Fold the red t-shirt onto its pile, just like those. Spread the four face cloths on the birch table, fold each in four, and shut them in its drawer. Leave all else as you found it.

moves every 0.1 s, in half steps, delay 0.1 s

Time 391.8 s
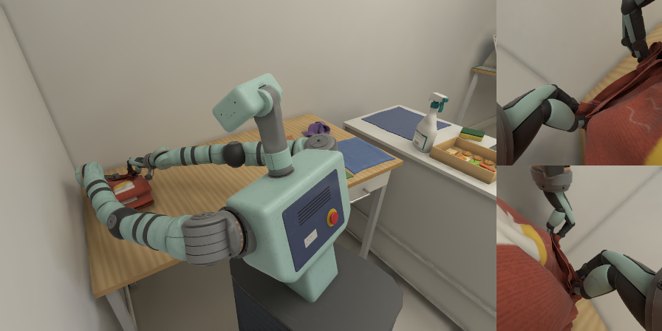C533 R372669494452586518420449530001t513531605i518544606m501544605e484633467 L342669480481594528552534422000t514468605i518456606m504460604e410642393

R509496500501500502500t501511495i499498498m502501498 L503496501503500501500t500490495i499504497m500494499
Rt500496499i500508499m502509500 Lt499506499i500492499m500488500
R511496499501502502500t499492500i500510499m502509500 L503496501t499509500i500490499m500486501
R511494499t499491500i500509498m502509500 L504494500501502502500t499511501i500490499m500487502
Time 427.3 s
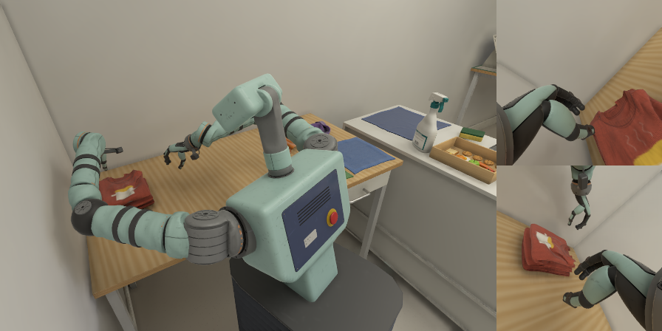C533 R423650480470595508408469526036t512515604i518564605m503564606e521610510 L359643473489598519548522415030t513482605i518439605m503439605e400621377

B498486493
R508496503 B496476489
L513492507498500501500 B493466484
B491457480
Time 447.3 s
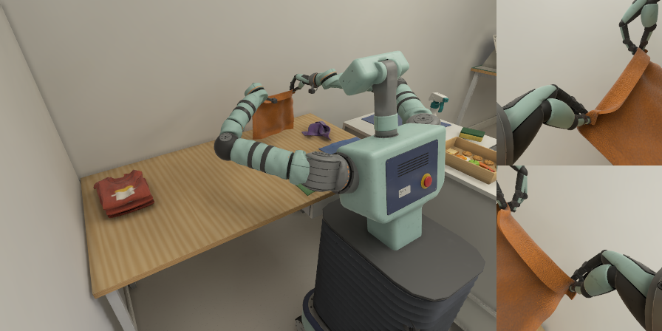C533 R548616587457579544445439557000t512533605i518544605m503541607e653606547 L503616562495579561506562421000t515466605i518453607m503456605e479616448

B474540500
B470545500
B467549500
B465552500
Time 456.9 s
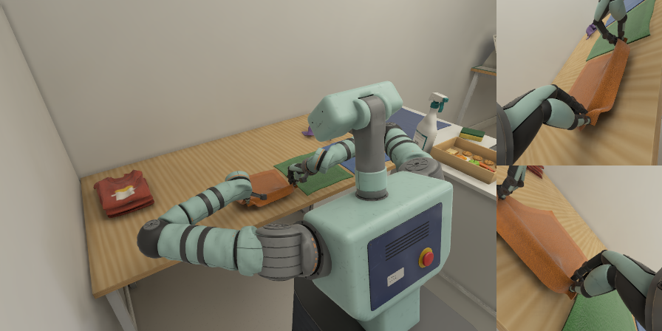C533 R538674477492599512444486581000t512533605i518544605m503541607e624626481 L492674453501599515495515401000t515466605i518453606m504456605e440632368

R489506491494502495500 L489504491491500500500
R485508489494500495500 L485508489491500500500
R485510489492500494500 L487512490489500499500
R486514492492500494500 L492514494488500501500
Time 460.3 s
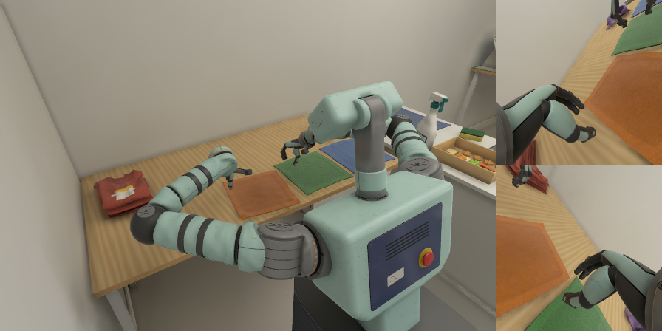C533 R536656494491599508429488569036t513515604i518564606m504564605e630618480 L476657460499599512510512401036t513485604i518436605m503437605e439620368

R514488570502492501500 L455486537504492502500
R513494559502492501500 L463490529504492502500
R509494533 L480492515
L494496504
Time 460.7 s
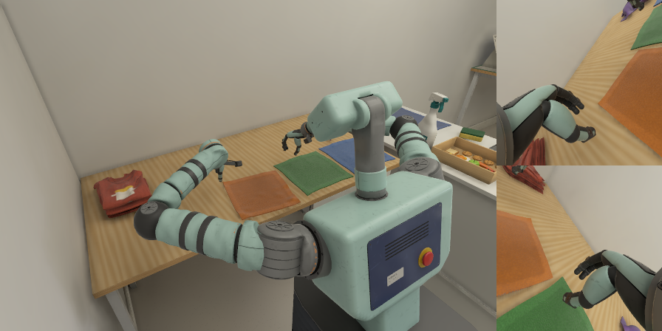C533 R539654508490599509425487565036t513515604i518564606m504564605e634619479 L467654468498599513516513402036t513485604i518436605m503437605e440620371

hold
hold
hold
hold
E491499
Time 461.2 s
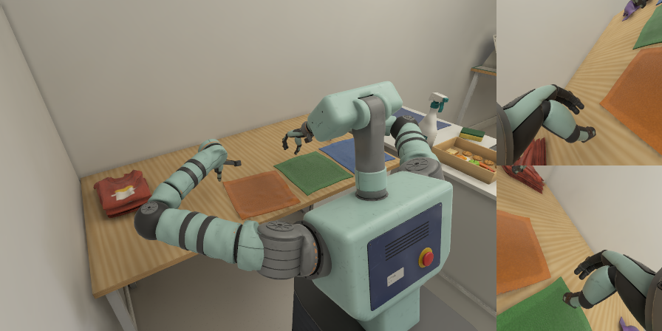C533 R539654509490599509425486565036t513515604i518564606m504564605e635619479 L467654468497599514516514402036t513485604i518436605m503437605e440620371

E467496
L502496496 E434492
E407489
E396488
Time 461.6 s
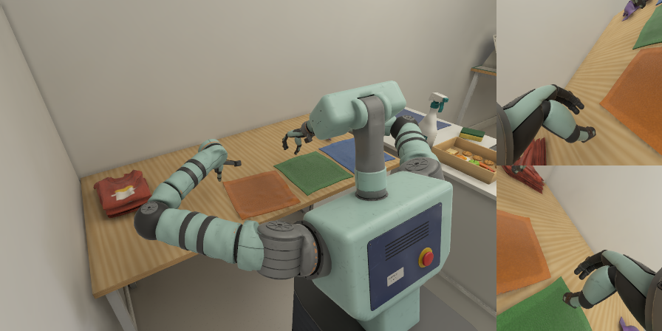C533 R539654509490599509425486565036t513515604i518564606m504564605e635619479 L467654468497599514516514402036t513485604i518436605m503437605e440620371

E406489
E435492
hold
hold
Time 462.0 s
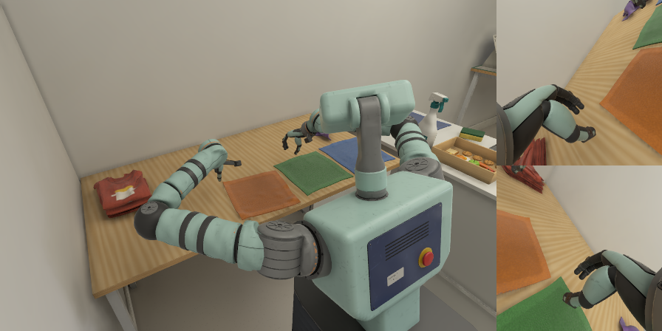C533 R539654509490599509425486565036t513515604i518564606m504564605e635619479 L467654468497599514516514402036t513485604i518436605m503437605e440620371

hold
hold
hold
hold
R483498496500502500500t500499500i500501500m500502500 L500496514502502500500
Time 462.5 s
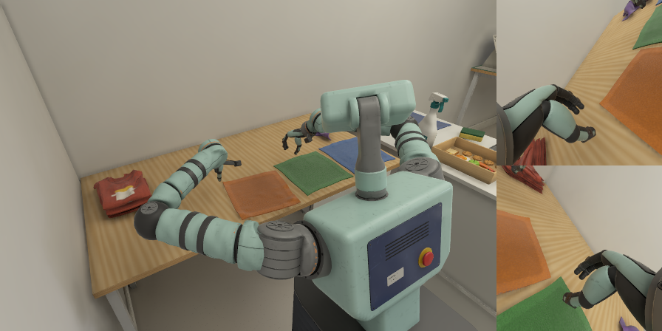C533 R539654509490599509425486565036t513515604i518564606m504564605e635619479 L467654468497599514516514402036t513485604i518436605m503437605e440620371

R463498495500506500500t500498500i500502500 L496496531502506500500
R451498493500508500500 L493498539502510500500
R444496491500510500500 L492498545502512500500
R438494490502512502500 L493496551504514499500
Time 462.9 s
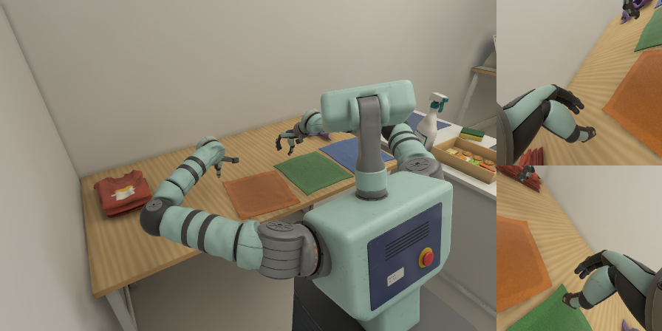C533 R530654508490599509428487568039t513513604i518566605m504565605e628620481 L465654476499599515511515402036t513485604i518436605m503437605e442621376

R434496489502514502500e424498504 L493496553504514501500
R432496489500512500500 L493496555504514501500
R434496491500512500500 L493496555504514499500
R438498492500512502500 L493496551504514499500
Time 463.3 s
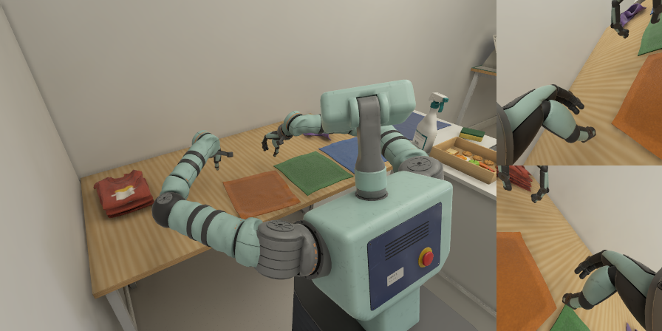C533 R515654506491599510435487575040t513513604i518566605m504566605e611619482 L464654488501599516500516401036t513485604i518436605m503437605e446624385

R442496492502510502500 L495496549504512501500
R453496492502510500500 L495496541504510501500
R460496491500508500500 L498496531504508499500
R479498493 L500496516502506500500
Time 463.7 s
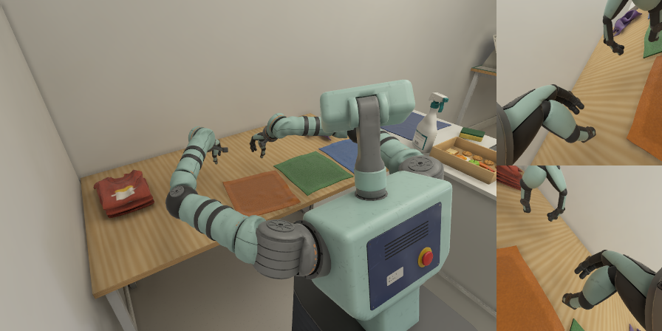C533 R503654505492599511441487580040t513513604i518566605m504566605e597619479 L462654499502598518491518402036t513485604i518436605m503437605e453625394

R496496497
hold
hold
L502496498
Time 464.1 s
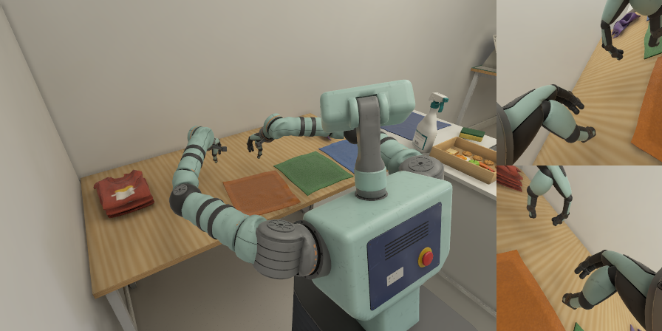C533 R501654505492599511442487580040t513513604i518566605m504566605e593619478 L462654500503598519489519402036t513485604i518436605m503437605e454626397

B505495493
B513487481
B522479469
B530471458
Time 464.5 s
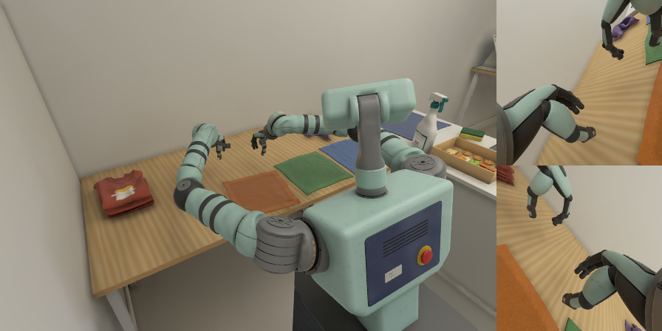C533 R508654511493599512445486583040t513513604i518566605m504566605e598619482 L468654509504598519485520403036t513485604i518436605m503437605e457626404

B536464449
B540459442
B543457438
B543456437
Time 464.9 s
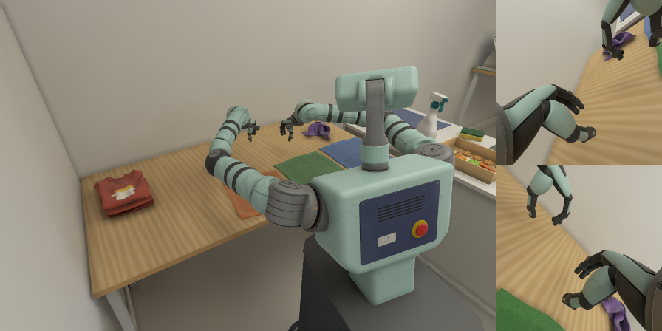C533 R543655545495599512460487591040t513513604i518566605m504566605e624619498 L504655548507598518469519407036t513485604i518436605m503437605e473626442

B542457439
B539461443
B534466451
B527473461
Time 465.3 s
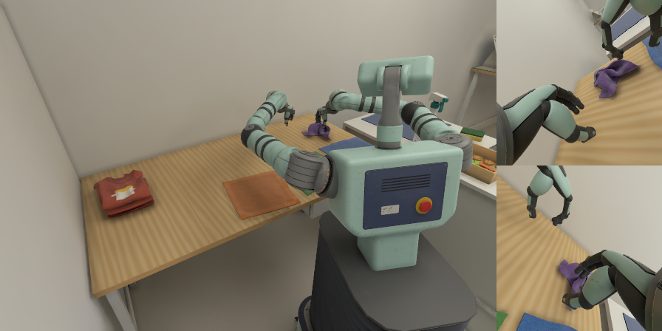C533 R587655573497599513477487596040t513513604i518566605m504566605e659619512 L549655583509598516453519414036t513485604i518436605m503437605e499626485

B519481473
B510490485
hold
hold
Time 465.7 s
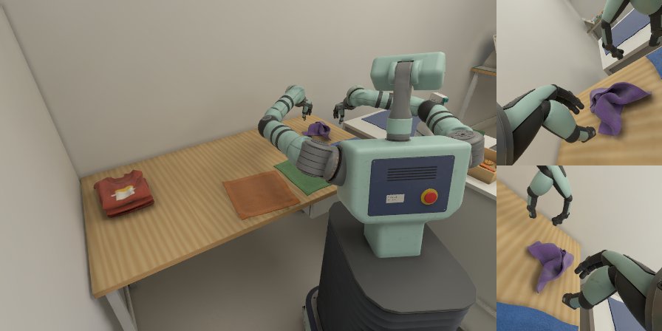C533 R606654581497599513484487598040t513513604i518566605m504566605e677619516 L569654594510598515447519417036t513485604i518436605m503437605e515626504

hold
hold
hold
hold
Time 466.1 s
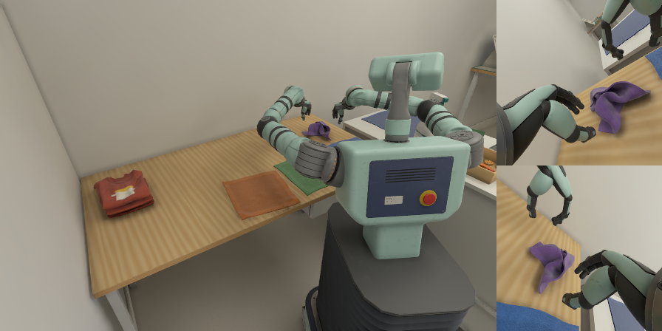C533 R605654580498599513484486598040t513513604i518566605m504566605e676619516 L568654594511598516447519417036t513485604i518436605m503437605e515626504

hold
hold
hold
hold
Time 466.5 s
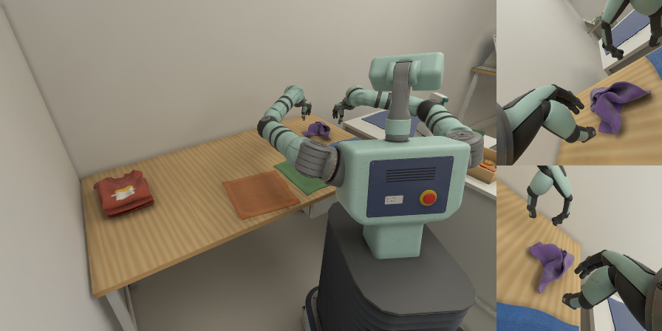C533 R605654580498599513484486598040t513513604i518566605m504566605e676619516 L568654594511598516447519417036t513485604i518436605m503437605e515626504

E509502
E533508
E565516
E593523
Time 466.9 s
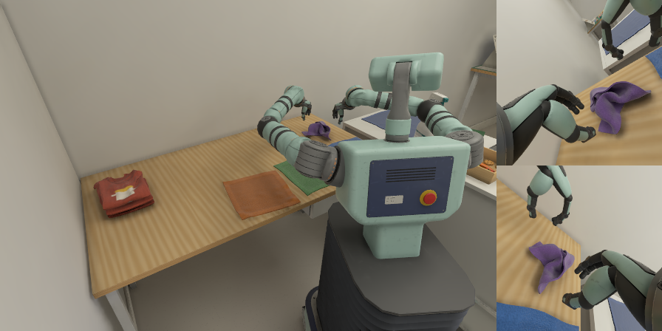C533 R605654580498599513484486598040t513513604i518566605m504566605e676619516 L568654594511598516447519417036t513485604i518436605m503437605e515626504

E604525
E594523
E565516
hold
